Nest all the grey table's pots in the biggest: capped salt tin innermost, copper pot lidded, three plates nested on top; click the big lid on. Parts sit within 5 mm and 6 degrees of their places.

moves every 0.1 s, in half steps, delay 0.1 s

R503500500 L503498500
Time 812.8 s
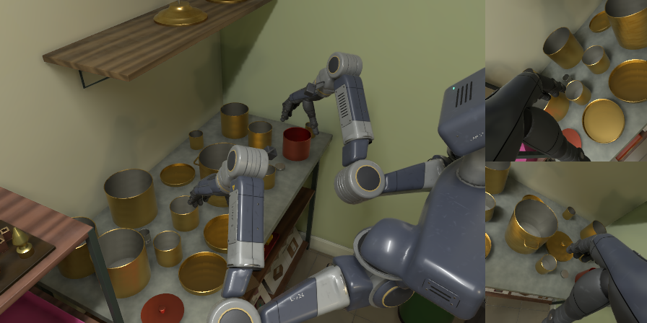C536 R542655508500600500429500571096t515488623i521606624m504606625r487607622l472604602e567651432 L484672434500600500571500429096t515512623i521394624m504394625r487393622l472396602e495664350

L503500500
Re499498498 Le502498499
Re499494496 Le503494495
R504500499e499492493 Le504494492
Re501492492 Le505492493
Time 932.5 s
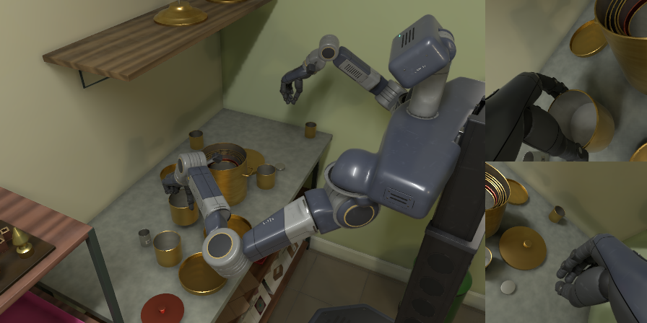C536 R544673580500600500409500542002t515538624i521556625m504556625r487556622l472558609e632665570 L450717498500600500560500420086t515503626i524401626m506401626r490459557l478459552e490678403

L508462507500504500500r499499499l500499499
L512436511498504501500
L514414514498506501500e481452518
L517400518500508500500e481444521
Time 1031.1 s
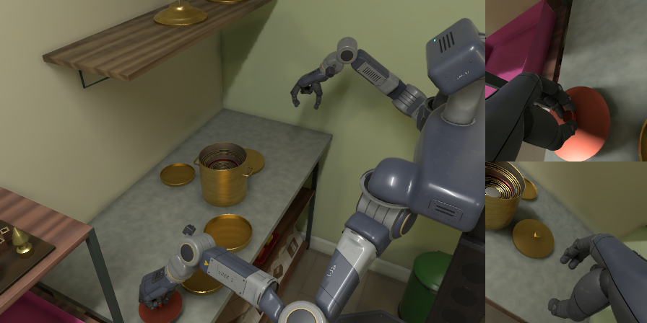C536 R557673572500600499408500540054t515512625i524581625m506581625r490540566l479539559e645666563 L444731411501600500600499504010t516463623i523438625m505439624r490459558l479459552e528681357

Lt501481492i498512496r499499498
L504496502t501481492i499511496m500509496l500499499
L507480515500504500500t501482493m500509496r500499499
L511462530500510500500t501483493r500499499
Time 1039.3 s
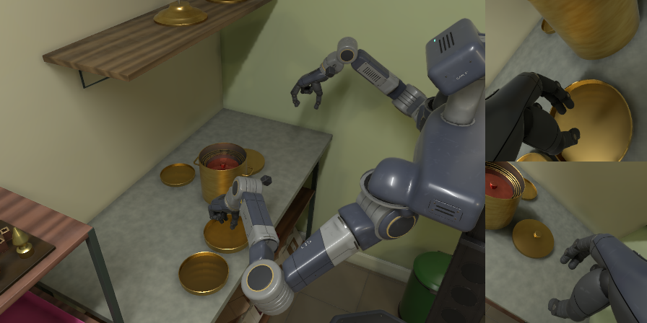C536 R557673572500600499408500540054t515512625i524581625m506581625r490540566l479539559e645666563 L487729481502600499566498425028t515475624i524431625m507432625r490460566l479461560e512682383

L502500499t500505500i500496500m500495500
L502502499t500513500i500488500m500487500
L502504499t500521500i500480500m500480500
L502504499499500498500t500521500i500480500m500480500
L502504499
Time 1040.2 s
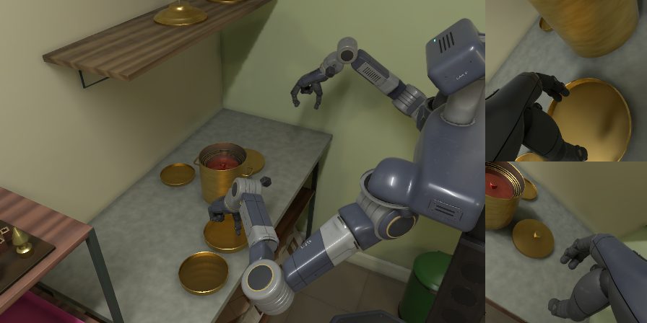C536 R557673572500600499408500540054t515512625i524581625m506581625r490540566l479539559e645666563 L487731481502600498566497425079t514501624i524406625m507406625r490460566l479461560e513683384

L502504499
L502506499
L502506499
L502504499
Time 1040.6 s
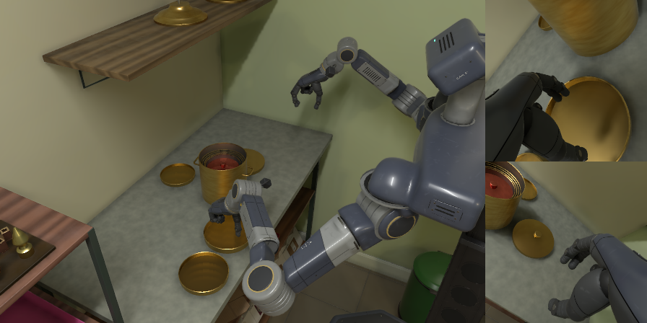C536 R557673572500600499408500540054t515512625i524581625m506581625r490540566l479539559e645666563 L487732481502600498566497425080t514501624i524406625m507406625r490460566l479461560e513684383

L502504499
L502504499
L502506499
L502516499498500501500
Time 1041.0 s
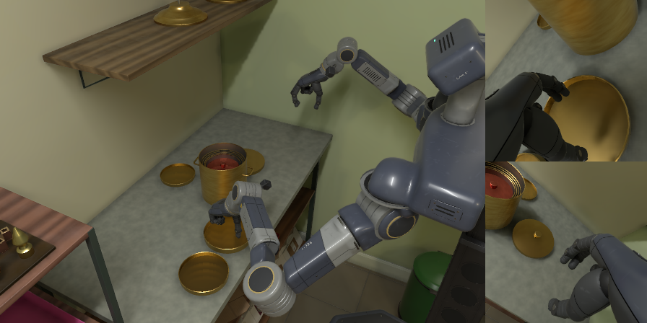C536 R557673572500600499408500540054t515512625i524581625m506581625r490540566l479539559e645666563 L487733481502600498566497425080t514501624i524406625m507406625r490460566l479461560e513684384

L502526499
L502532499500500500500
L502532499
L502518499
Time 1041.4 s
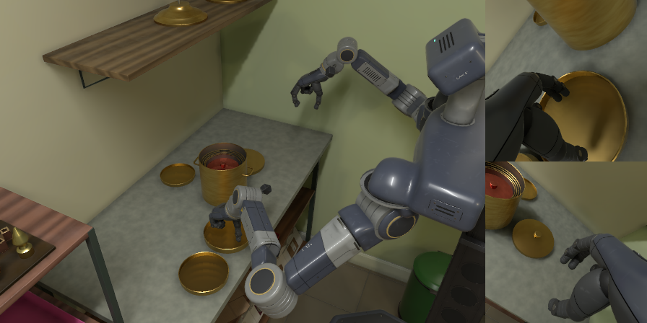C536 R557673572500600499408500540054t515512625i524581625m506581625r490540566l479539559e645666563 L487739481502600497566496425080t514501624i524406625m507406625r490460566l479461560e515688384

hold
hold
Lm500499501
Lt499508499i497501501m500492500
L500504497t498518496i498485497m501482498
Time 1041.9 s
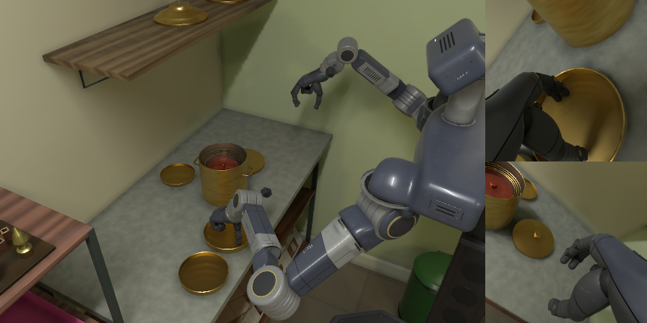C536 R557673572500600499408500540054t515512625i524581625m506581625r490540566l479539559e645666563 L487740481501600498566498425080t514501624i524406625m506407625r490460566l479461560e515688384

Lt497522493i500483495
Lt498519492i502483495m502483497
Lt498514493i502484493m502483495
Lt498512493i502486493m502483494
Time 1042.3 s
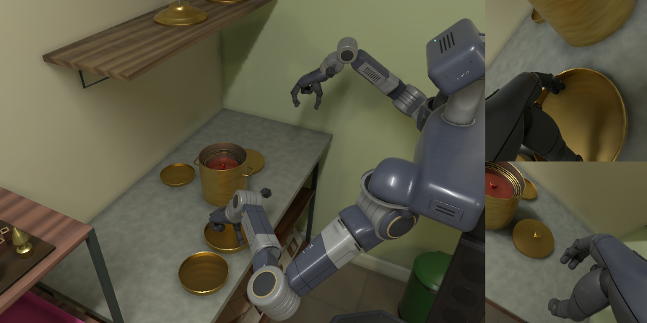C536 R557673573500600499408500540054t515512625i524581625m506581625r490540566l479539559e645666563 L486741481502600498566497425096t511522619i523386621m508387622r490460566l479461560e515688384

Lt498511493i501493496m501483493
Lt498513492i501493496m499483493
Lt499515490m497483492
Lt501516490i500493495m495483492
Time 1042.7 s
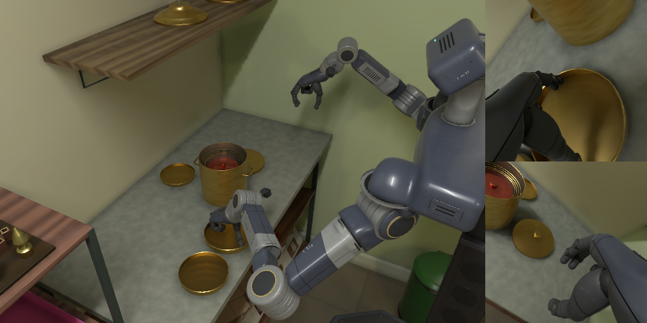C536 R557673572500600499408500540054t515512625i524581625m506581625r490540566l479539559e645666563 L487741481502600497566496425096t508518620i524381618m509382621r490460566l479461560e515688384

Lt503516491m494483492
hold
hold
hold
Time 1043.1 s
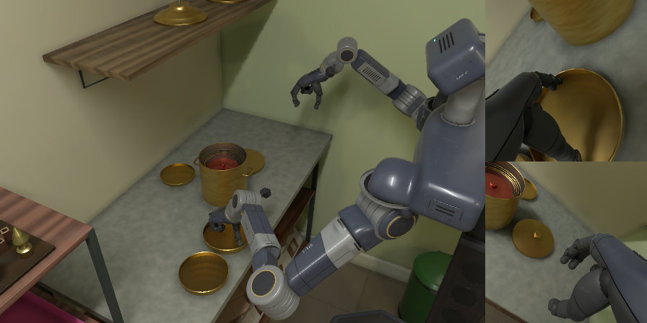C536 R557673572500600499408500540054t515512625i524581625m506581625r490540566l479539559e645666563 L487741481502600497566496425096t509516620i523380617m504381621r490460566l479461560e515688384

Lt505513495i503493496m507484492
L503498500t507514494m511484491
Lt508513495i504494496m513484491
L501500502t507513494i501494495m509484490
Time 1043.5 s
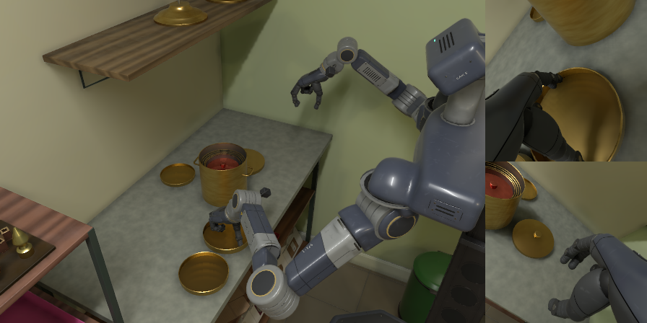C536 R557673572500600499408500540054t515512625i524581625m506581625r490540566l479539559e645666563 L487741481502600497566496425096t513515622i526378616m512378620r490460566l479461560e515688384

Lt505513494i498494495m501484491
Lt504515493i494494495m492483491
L502500499
L502502499495500507500
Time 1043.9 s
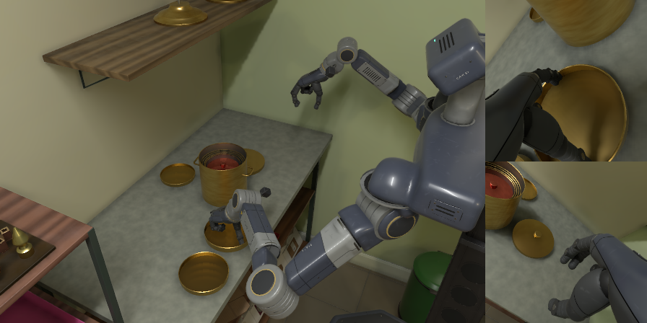C536 R557673572500600499408500540054t515512625i524581625m506581625r490540566l479539559e645666563 L487741481503600497566496425096t517514623i524375613m511376619r490460566l479461560e515688385

L503504500490500510500e488490517
L503494500489500509500
L503482500492500506500
L500468500
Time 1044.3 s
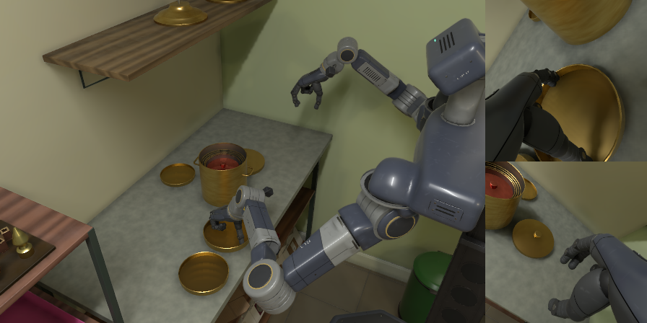C536 R557673573500600499408500540054t515512625i524581625m506581625r490540566l479539559e645666563 L487740481497599489566494425096t518513623i522374613m509375619r490460566l479461560e512685388

L502460499
L503470498
hold
hold
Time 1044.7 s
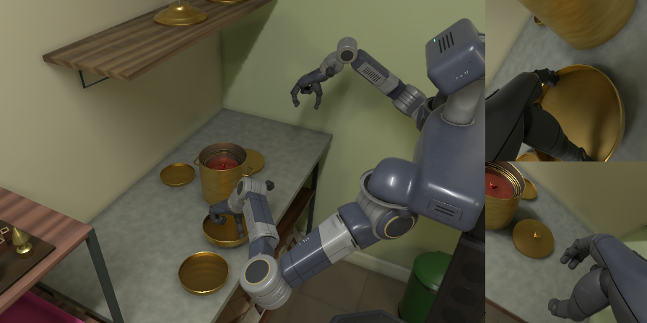C536 R557673572500600499408500540054t515512625i524581625m506581625r490540566l479539559e645666563 L487734481496599489566495425096t518513623i522374613m509375619r490460566l479461560e511683388

L500498500
L501494502
L502478503500502500500
L501460504500504500500
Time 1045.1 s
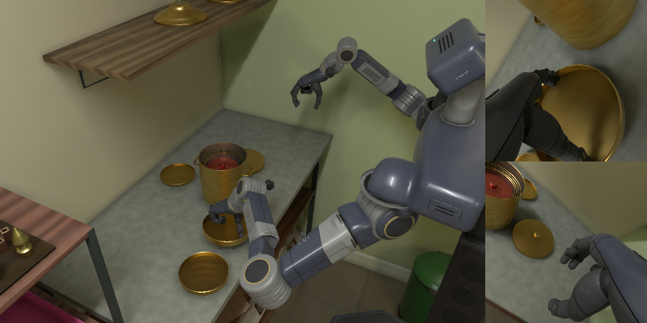C536 R557673572500600499408500540054t515512625i524581625m506581625r490540566l479539559e645666563 L487734481496599489566494425096t518513623i522374613m509375619r490460566l479461560e511682388

L500440510502504499500e482468509
L501424514502504499500e478460515
L500414516502506499500e478456517
L498410517502506499500e479454519
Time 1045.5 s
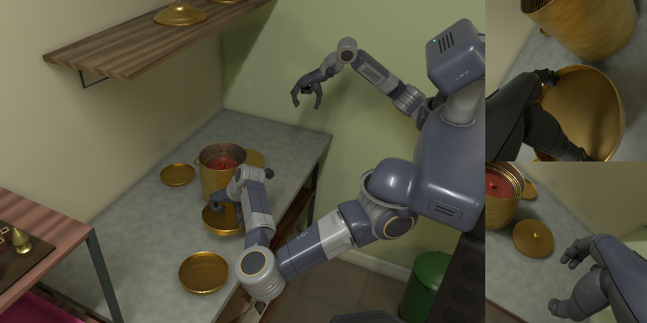C536 R557673572500600499408500540054t515512625i524581625m506581625r490540566l479539559e645666563 L487720484497599490564494423096t518513623i522374613m509375619r490460566l479461560e507674390

L498410517502506499500e480454523
L498412520502506499500e482452525
L499422534502506499500
L498434552502506499500
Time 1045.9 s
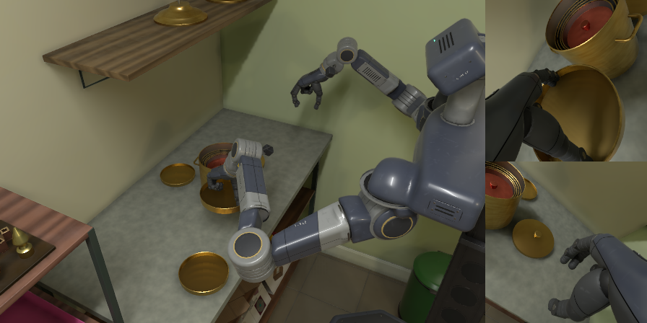C536 R557673572500600499408500540054t515512625i524581625m506581625r490540566l479539559e645666563 L486701489497600491560494420096t518513623i522374613m509375619r490460566l479461560e503664396

L495458571502508499500
L494478582503508500500
L494492586503506500500
L493496587503504500500e505482583
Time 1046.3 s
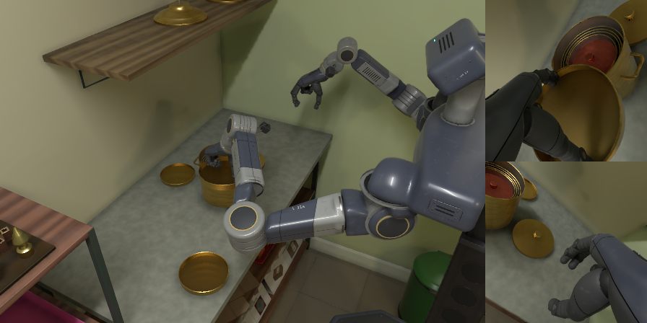C536 R557673573500600499408500540054t515512625i524581625m506581625r490540566l479539559e645666563 L485694505498600492555495417096t518513623i522374613m509375619r490460566l479461560e502660413

L493498587503506500500
L493498585503506500500
L495498581503506500500
L494498573503504500500
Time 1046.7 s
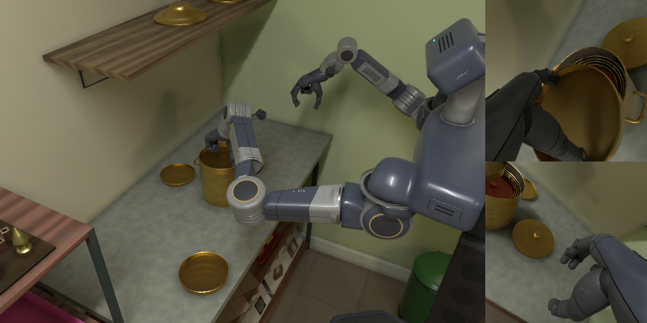C536 R557673573500600499408500540054t515512625i524581625m506581625r490540566l479539559e645666563 L483694527499600493551495414096t518513623i522374613m509375619r490460566l479461560e505657431

L494506551503504500500
L497514528
L497512510
hold
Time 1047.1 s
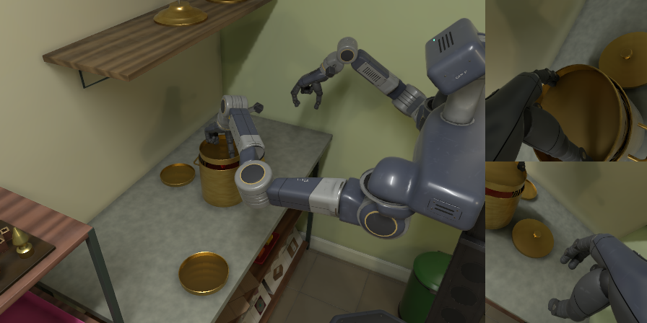C536 R557673573500600499408500540054t515512625i524581625m506581625r490540566l479539559e645666563 L482696536499600494549495413096t518513623i522374613m509375619r490460566l479461560e508657439

hold
L501496494
L501498494
L501510494
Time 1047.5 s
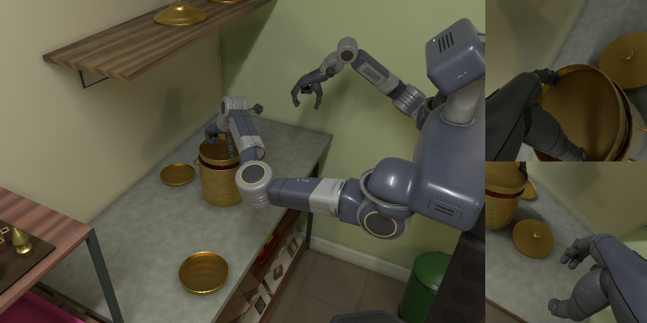C536 R557673573500600499408500540054t515512625i524581625m506581625r490540566l479539559e645666563 L482696535499600494549496413096t518513623i522374613m509375619r490460566l479461560e508657439

L499524493
L501532494
L500532497e502510499
L500526497
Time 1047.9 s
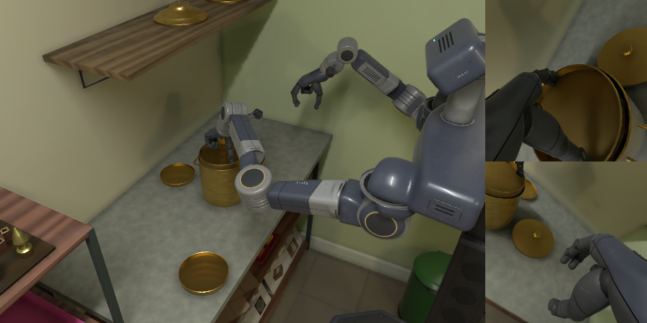C536 R557673573500600499408500540054t515512625i524581625m506581625r490540566l479539559e645666563 L482703535499600494549495413096t518513623i522374613m509375619r490460566l479461560e508661438

L500516497
L502506499
hold
L502498496
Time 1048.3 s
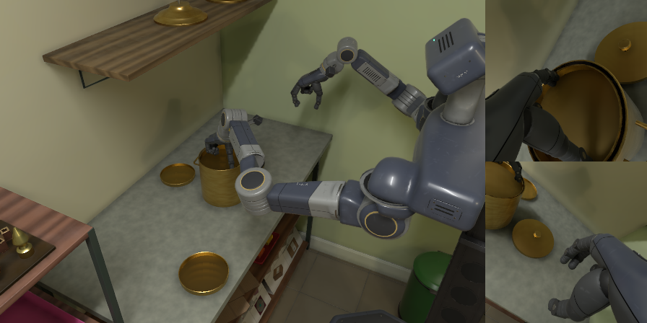C536 R557673573500600499408500540054t515512625i524581625m506581625r490540566l479539559e645666563 L482706535499600494549496413096t518513623i522374613m509375619r490460566l479461560e508662438

hold
hold
hold
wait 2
L498498504t497492501i502522510m498526506
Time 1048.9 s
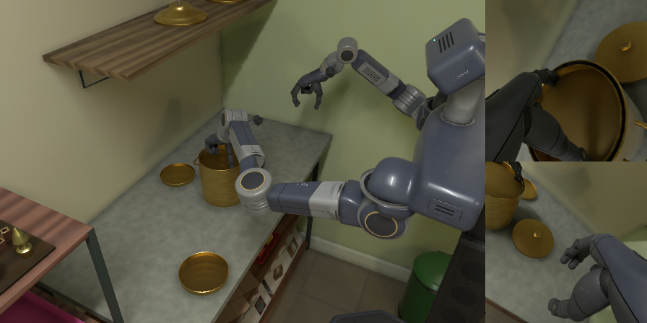C536 R557673573500600499408500540054t515512625i524581625m506581625r490540566l479539559e645666563 L482706535499600494549496413096t518513623i522374613m509375619r490460566l479461560e508662437

L495498509t497488502i502533513m498531507
L495498507t497485502
L499498498t499489501i500516504m499516502
L502480493t500496502i499507501m499503501
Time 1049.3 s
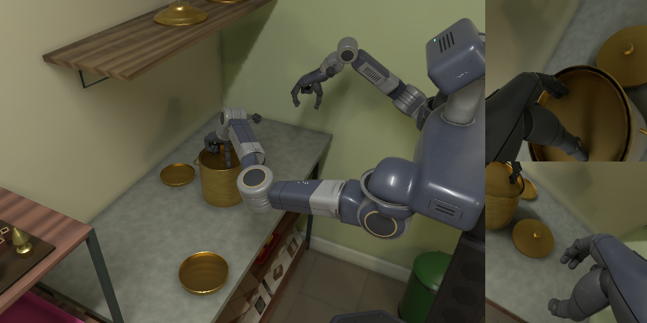C536 R557673573500600499408500540054t515512625i524581625m506581625r490540566l479539559e645666563 L481705537498600495549496413080t515500624i524407625m507404625r490460566l479461560e509661439

L503452488t501480502i499513500m500508500r500499498l500499498
L502430473t499488500i500514500m500516500r500500501l501500500
L500426452500496500500t499500497i501502499m500508499r500500501
L495454423500492500500t499512498i501491500m500496500l500500501e474486439
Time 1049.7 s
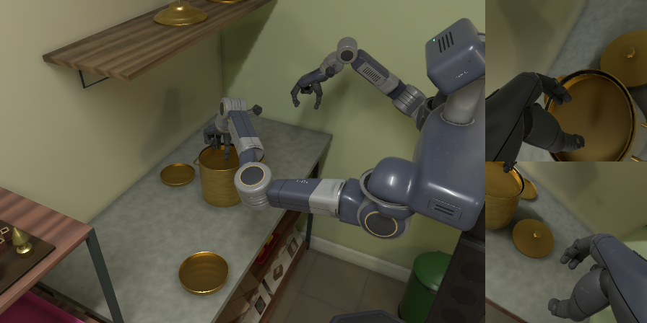C536 R557673573500600499408500540054t515512625i524581625m506581625r490540566l479539559e645666563 L481693531498600494550496414054t515487626i524419625m506417626r490460566l479461559e506656435

L489488399500492497500t500511499i500490500e473508412
L488508389500490497500m500495500e479520399
L488512389500490497500e487522400
L490512391500490497500e496524401
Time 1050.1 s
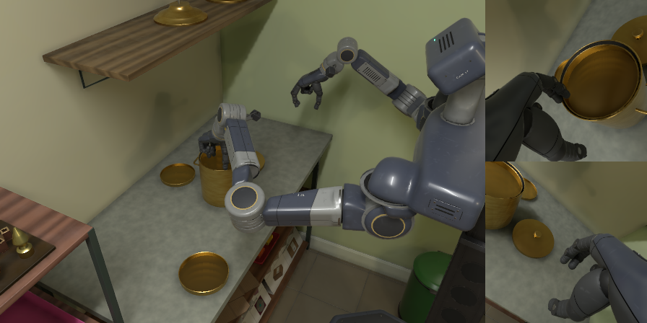C536 R557673572500600499408500540054t515512625i524581625m506581625r490540566l479539559e645666563 L478692509500600495556496417073t515497625i524410626m506409625r490460566l478461560e502659413

L490514391502490499500e502522403
L488526395500490500500
L489536399499490498500
L491548405500492497500
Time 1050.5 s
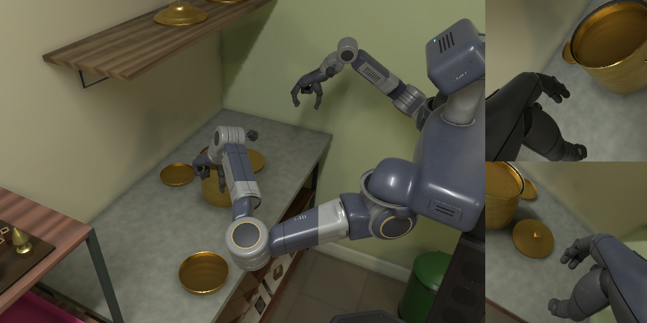C536 R557673572500600499408500540054t515512625i524581625m506581625r490540566l479539559e645666563 L476698486500600496563497422073t515498625i524410626m506409625r490460566l478461560e504666392

L489556409502492499500
L490560411500492500500e540540428
L491560412500492500500e545536431
L491560412500492500500e550538437
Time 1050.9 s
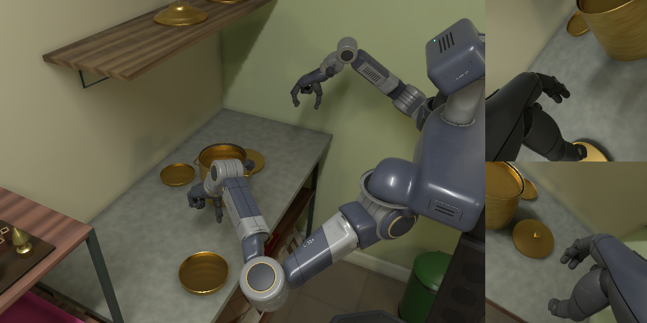C536 R557673572500600499408500540054t515512625i524581625m506581625r490540566l479539559e645666563 L473712464501600497568497427073t515498625i524410626m506409625r490460566l478461560e513676375

L491560412500492497500e554538442
L490560413500492497500e557536447
L491558418500492500500e558532454
L494548431500492500500e548526464
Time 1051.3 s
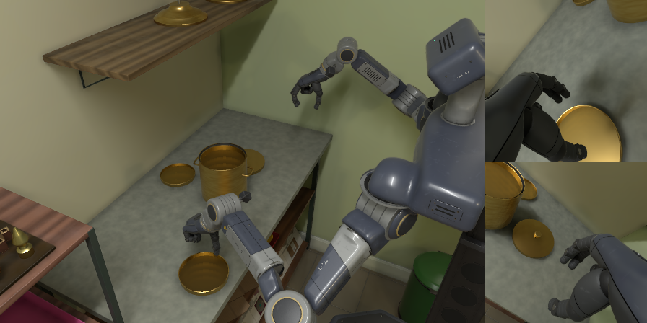C536 R557673572500600499408500540054t515512625i524581625m506581625r490540566l479539559e645666563 L471724447502600498572497430073t515498625i524410626m506409625r490460566l478461560e526684362

L496534450e535518477
L499516473500498500500e517508489
L501504492
hold
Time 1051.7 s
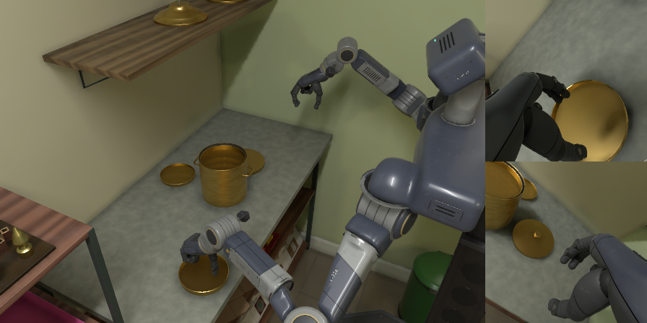C536 R557673572500600499408500540054t515512625i524581625m506581625r490540566l479539559e645666563 L470729440503600498573497432073t515498625i524410626m506409625r490460566l478461560e531686359

hold
L501516502t500501500i500498500m500498500
L501534502
L503540500498498501500t500501500
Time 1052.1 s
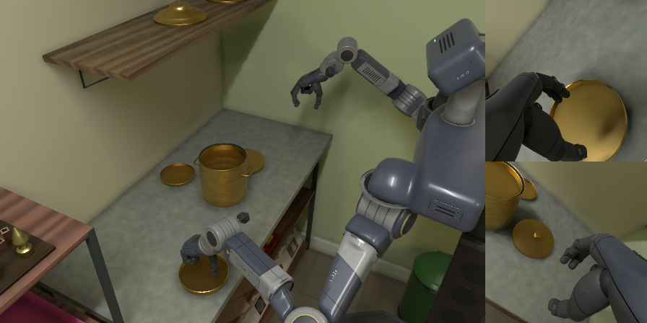C536 R557673572500600499408500540054t515512625i524581625m506581625r490540566l479539559e645666563 L470734441503600498574497432076t515499625i524408626m506408625r490460566l478461560e532688359

L503536500
L503532500
L502526499
L502516499
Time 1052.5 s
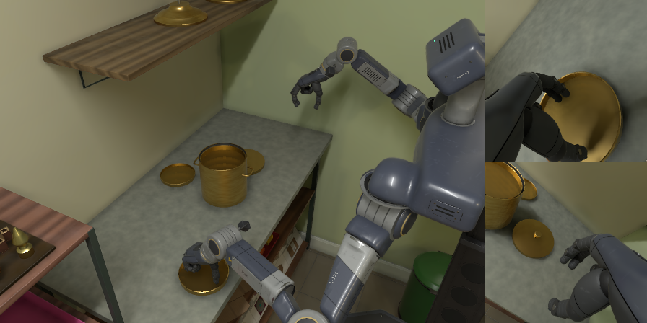C536 R557673572500600499408500540054t515512625i524581625m506581625r490540566l479539559e645666563 L470740441502600497574497433076t515499625i524408626m506408625r490460566l478461560e534692361

hold
hold
hold
Lt498516497i497496500m501486499
Lt497519496i499483496m501482498
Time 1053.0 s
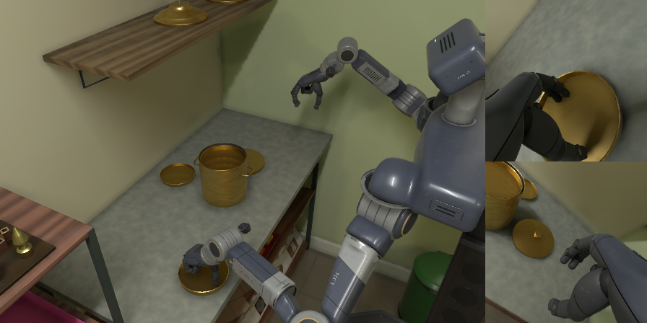C536 R557673572500600499408500540054t515512625i524581625m506581625r490540566l479539559e645666563 L470740441501600498574498433081t514502624i523407626m506406625r490460566l478461560e534692361

Lt498518495i500483495m501483498
Lt498513495i502483494m501483496
Lt498515493i502484493m501483495
Lt498512494i502484492m501483494
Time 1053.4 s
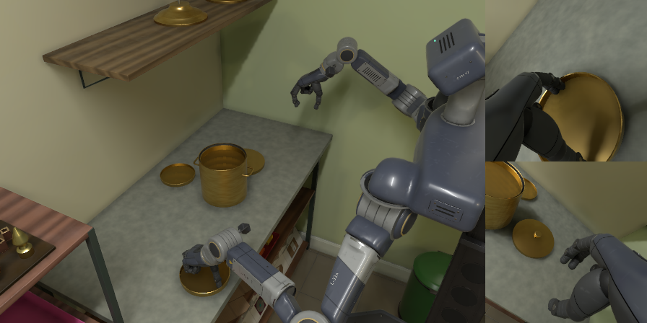C536 R557673572500600499408500540054t515512625i524581625m506581625r490540566l479539559e645666563 L470741441501600498574497433096t512515622i523387620m507390623r490460566l478461560e534692361

Lt498514493i502484491m501483494
Lt499518490i503485490m501483493
Lt500524487i503485490m500483493
hold
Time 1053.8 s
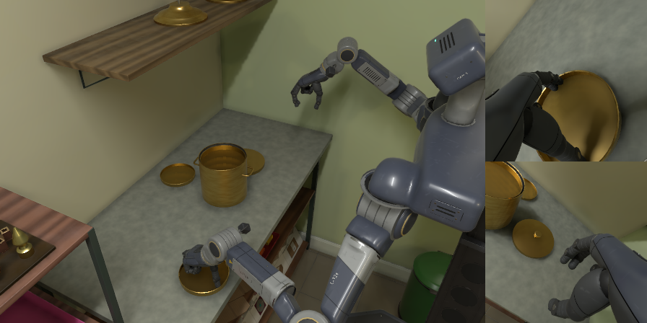C536 R557673572500600499408500540054t515512625i524581625m506581625r490540566l479539559e645666563 L470741441502600497574496433096t510509623i524381617m509383621r490460566l478461560e534692361

hold
L502502499495500504500
L503502500492502506500
L503490500494502505500e490488500
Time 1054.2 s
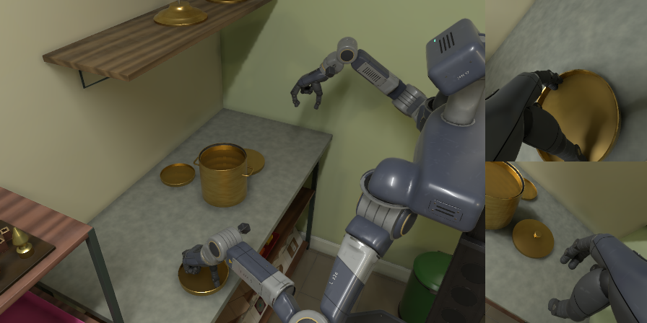C536 R557673572500600499408500540054t515512625i524581625m506581625r490540566l479539559e645666563 L470741441500600495574496433096t511508624i524381617m508382621r490460566l478461560e534692361

L503476500e488482497
L500464500
L503462500
L503476500
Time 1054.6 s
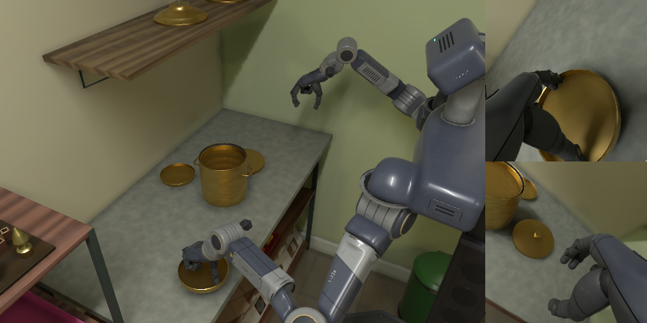C536 R557673572500600499408500540054t515512625i524581625m506581625r490540566l479539559e645666563 L470736441499600493574496433096t511508624i525381617m508382621r490460566l478461560e532689360

hold
L502496499
hold
L501496502
L503488513
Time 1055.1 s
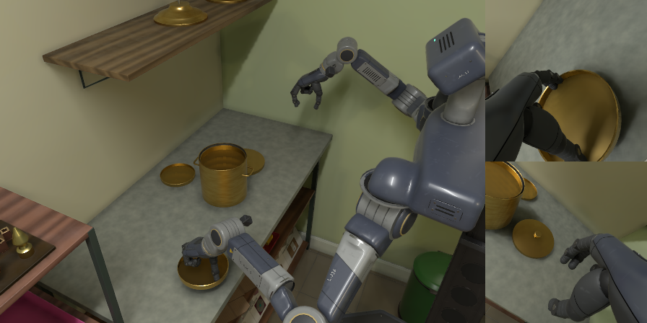C536 R557673572500600499408500540054t515512625i524581625m506581625r490540566l479539559e645666563 L470734441499600493574496432096t511508624i525381617m508381621r490460566l478461560e531688360

L506476526500502500500
L507462541500504500500
L508452552501504502500
L510446561501504502500
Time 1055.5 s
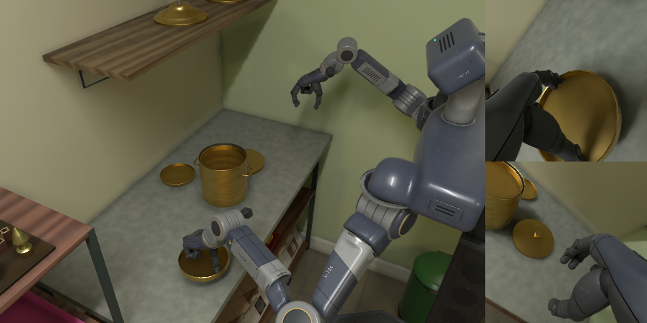C536 R557673572500600499408500540054t515512625i524581625m506581625r490540566l479539559e645666563 L471728448499600493572496431096t511508624i525381617m508381620r490460566l478461560e525686365

L510444564500506500500e448468541
L511444565502506499500e450464543
L510444564503506500500
L508444565501506502500
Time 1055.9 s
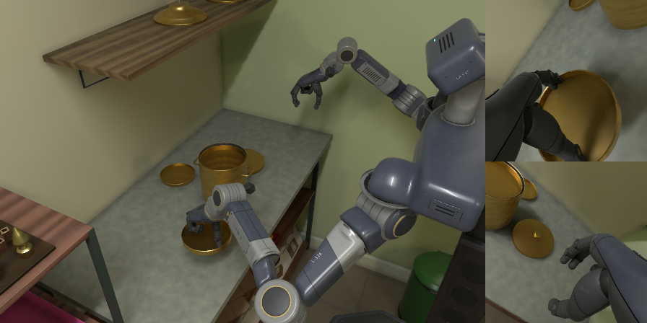C536 R557673572500600499408500540054t515512625i524581625m506581625r490540566l479539559e645666563 L473717462499600494569496428096t511508624i525381617m508381620r490460566l478461560e515679374

L511444565500506500500
L511442565501506502500
L510442564503506500500
L508446565503506500500e470460559
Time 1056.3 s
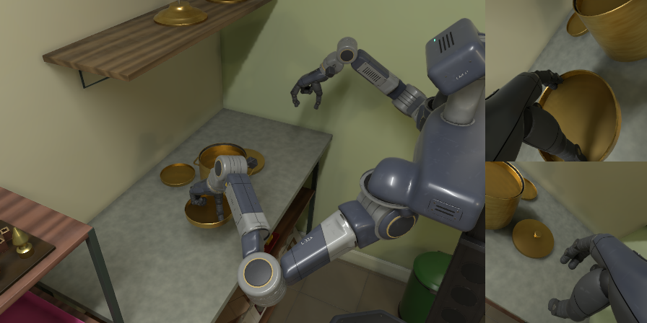C536 R557673572500600499408500540054t515512625i524581625m506581625r490540566l479539559e645666563 L475704477498600494566497425096t511508624i525381617m508381620r490460566l478461560e507672387

L511450568501506502500e474460564
L512458572501506502500e479466570
L513468577503506500500e484472574
L511482581501506502500e491482576
